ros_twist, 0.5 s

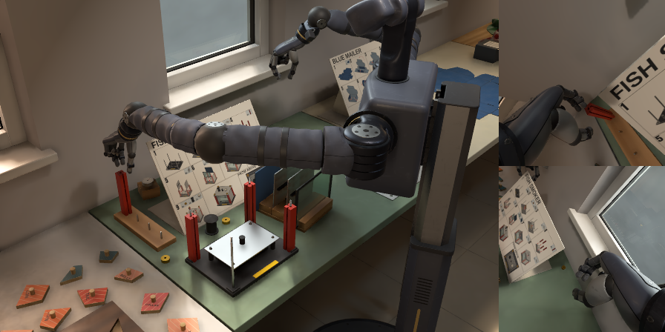R 440 -380 332, 1 0 -100, 98 17 0, 22, tips 15 28 125, 24 65 125, 6 66 126, -10 40 66, -22 39 60. L 766 134 209, 5 12 -99, -87 49 2, 40, tips 15 -19 125, 24 -74 125, 6 -74 125, -10 -40 66, -21 -39 60. Base. Camera -74 1307 1062, 30 -79 -53, -94 -35 -1

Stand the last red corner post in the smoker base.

right_twist: {linear: {x: 0.000, y: 0.000, z: 0.000}, angular: {x: 0.00, y: 0.00, z: 0.00}}
right_gripper: {position: 0.022}
right_thumb: {thumb_x: 0.000, thumb_y: 0.000, thumb_z: 0.000}
right_index: {index_x: 0.000, index_y: 0.000, index_z: 0.000}
right_middle: {middle_x: 0.000, middle_y: 0.000, middle_z: 0.000}
right_ring: {ring_x: 0.000, ring_y: 0.000, ring_z: 0.000}
right_little: {little_x: 0.000, little_y: 0.000, little_z: 0.000}
left_twist: {linear: {x: 0.048, y: -0.021, z: -0.016}, angular: {x: 0.04, y: -0.03, z: 0.12}}
left_gripper: {position: 0.040}
left_thumb: {thumb_x: 0.000, thumb_y: 0.000, thumb_z: 0.000}
left_index: {index_x: 0.000, index_y: 0.000, index_z: 0.000}
left_middle: {middle_x: 0.000, middle_y: 0.000, middle_z: 0.000}
left_ring: {ring_x: 0.000, ring_y: 0.000, ring_z: 0.000}
left_little: {little_x: 0.000, little_y: 0.000, little_z: 0.000}
cmd_vel: {linear: {x: 0.000, y: 0.000}, angular: {z: 0.000}}
